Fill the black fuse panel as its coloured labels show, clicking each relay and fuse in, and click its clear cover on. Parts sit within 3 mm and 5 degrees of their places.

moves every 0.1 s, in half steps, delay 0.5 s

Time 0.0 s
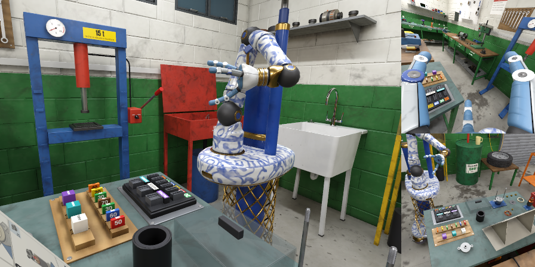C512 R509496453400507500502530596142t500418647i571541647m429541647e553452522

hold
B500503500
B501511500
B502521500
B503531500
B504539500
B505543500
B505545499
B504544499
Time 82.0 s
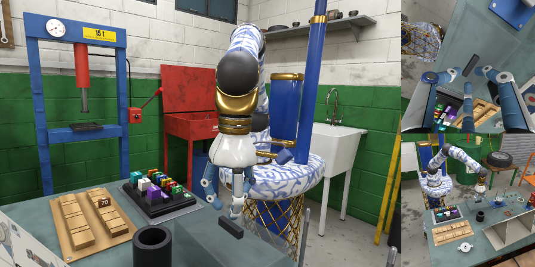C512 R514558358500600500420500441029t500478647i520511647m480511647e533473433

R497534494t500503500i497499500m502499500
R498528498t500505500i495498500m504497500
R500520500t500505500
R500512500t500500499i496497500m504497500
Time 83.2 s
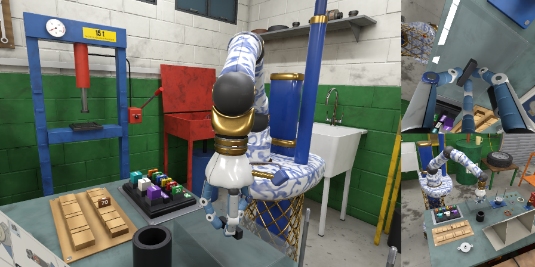C512 R512566355500600500419500441018t500479646i513508647m487508647e531477429

Rt500511495i487493493m514491490
R500498500t500522489i475486483m525484479
R500482500t500529483i469482474m531480469
R500458500t500527485i474485478m529481471
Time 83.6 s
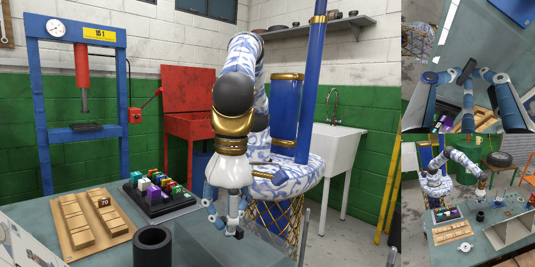C512 R512566355500600500419500441017t500478646i514508646m492505647e531477429

R500430502i475485478
R495412507t500526485m528480472
R478414529
R459430553
R442454571500498500500
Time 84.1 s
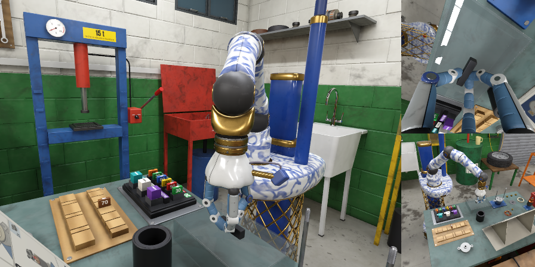C512 R512564355500600500419500441006t500481645i507505642m497505645e532476430

R437474580
R435490582500496500500
R432496584
R434498584500498500500
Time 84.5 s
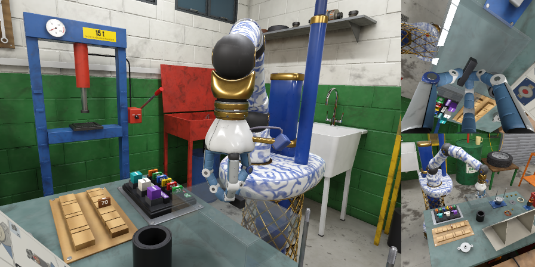C512 R510547360500600500419500441006t500481645i507505642m497505645e532469438

R434496584500498500500
R434496584
R434498584500498500500
R434500584
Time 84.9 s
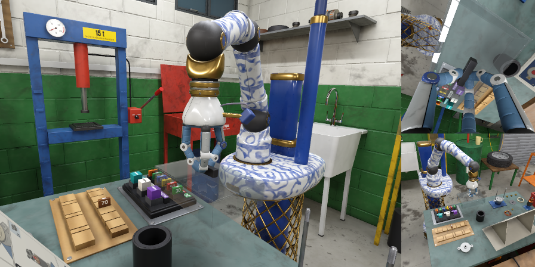C512 R496543377500600499420499439006t500481645i507505642m497505645e530462450

R435500582
R444504571
R456508557
R475510533
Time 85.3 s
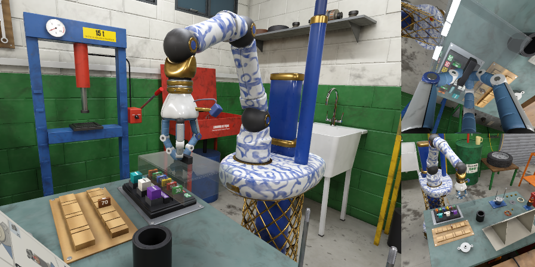C512 R483543395499600499421499438006t500481645i507505642m497505645e529458459

R490508513
R498506500
R500504498
Rm527479472
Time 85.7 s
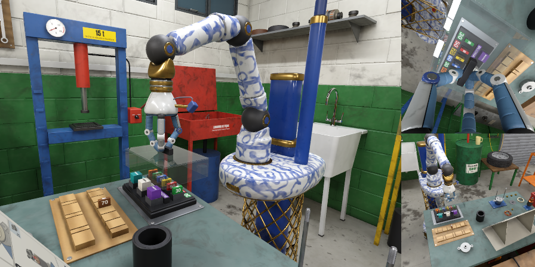C512 R470544411499600499422499438006t500481645i507505642m497505645e527457465

hold
hold
R494510501502506498500
R488524500502514498500
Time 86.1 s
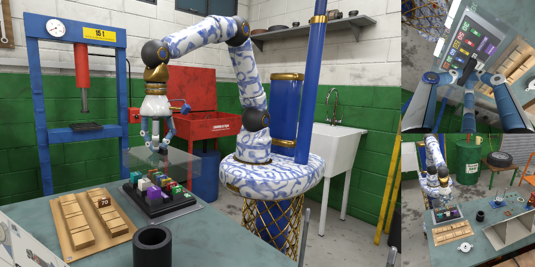C512 R468546414499600499422499438006t500481645i507505642m497505645e526457465

R488536498
R496542499500504500500
R500542500
R500540500
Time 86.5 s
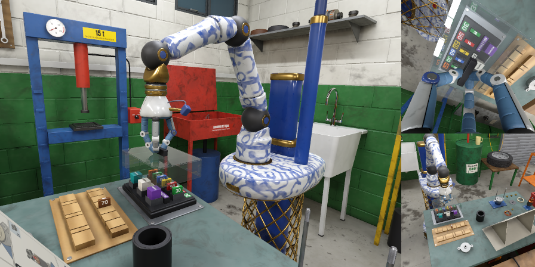C512 R468547414499600500421499439006t500481645i507505642m497505645e526458464

R500532502
R502520502
R502514500
R500514500
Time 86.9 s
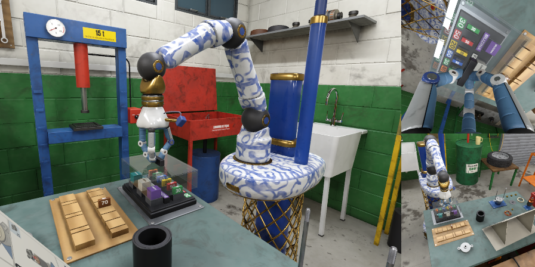C512 R466555414500600500418500443006t500481645i507505642m497505645e522460462

R500516500
R500518500m529480471
R500528500
R500534500
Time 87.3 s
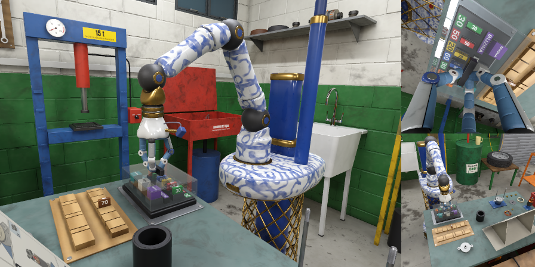C512 R466561414500600500418500443006t500481645i507505642m497505645e521461460

hold
R500530498i476484479m528480472
R500530498
hold
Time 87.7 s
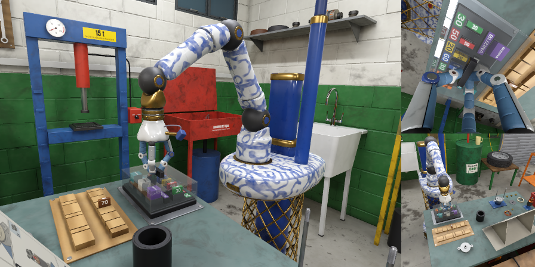C512 R466562414499600500418499443006t500482645i507505642m497505644e520462460

R500528498t500519490i481487485m522484480
R500514500t500507497i493495496m508494495
R502498500t500499500i500500501m500500501
R502494500t500499500i501501500m499500500
R502492500t500499500i501501500m499500500
R500478500t500498500i501500499m499500499
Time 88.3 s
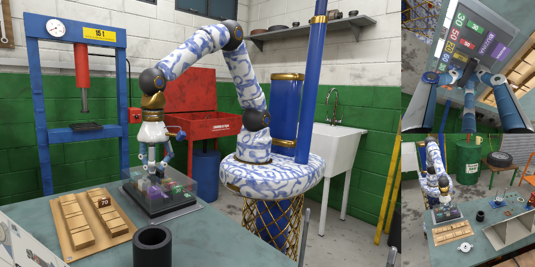C512 R466563414500600500418500443006t500482644i507506642m497506644e520462460

R500462502498500502500t500499500
R505452505490500511500t500491500i509504501m489504499
R509450507483500520500t500485502i517508503m478510501
R513454510478500525500i517509504m479509502
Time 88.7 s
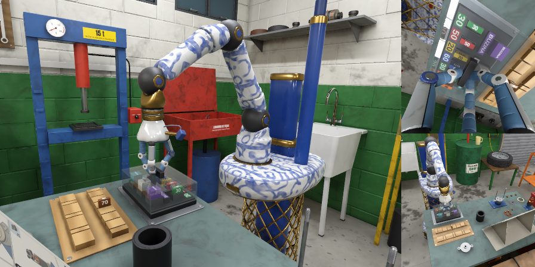C512 R466562414500600500418500443012t500480644i509508643m495508646e521461460

R513460512477500525500t500493501i513506502
R512466514477500525500t500499500i507503501m493503500
R514468514478500525500t500502500m497501500
R514470514478500525500m498500500
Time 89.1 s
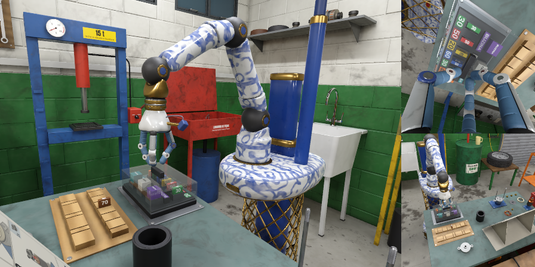C512 R467553414492600494418490443027t500471645i516510644m486511645e528457466

R516470514478500527500
R516470516478500527500
R518468516478500525500
R518470515481500520500
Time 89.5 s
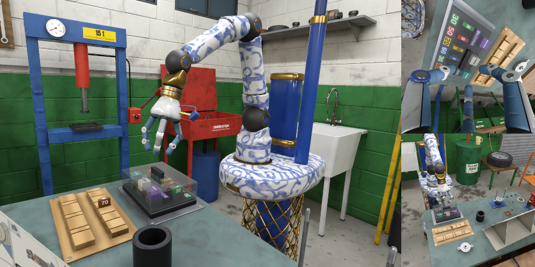C512 R469545417474594478423466447051t500465646i528516646m472517646e542451477

R517474512486500514500
R509484507493500507500
hold
hold
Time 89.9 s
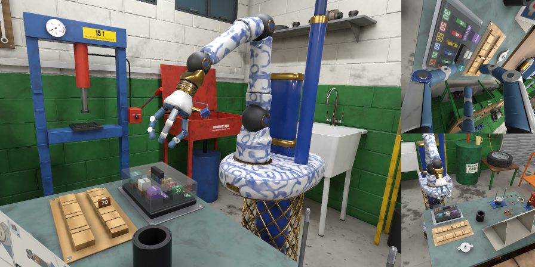C512 R472538419456582464432443454051t500466646i529516646m471517646e556449487

hold
hold
hold
hold
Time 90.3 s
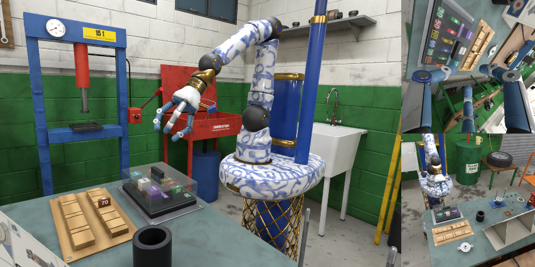C512 R474534421451576459436436458051t500466646i529516646m471517646e562450492

hold
hold
hold
hold
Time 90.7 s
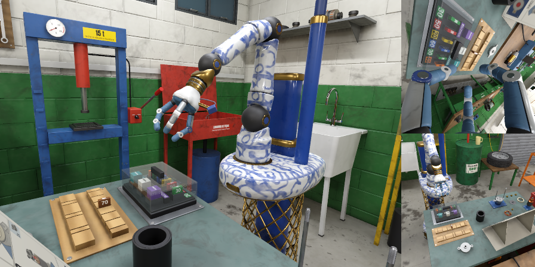C512 R474534421451577459436436458051t500466646i529516646m471517646e562450492

hold
hold
hold
hold
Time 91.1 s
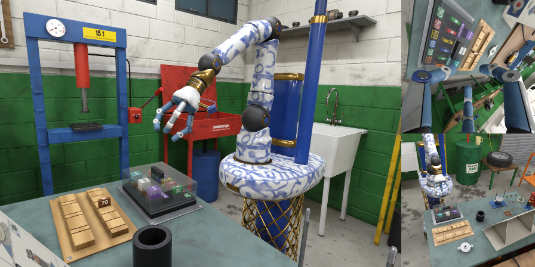C512 R474534421451577459436436458051t500466646i529516646m471517646e562450492

done
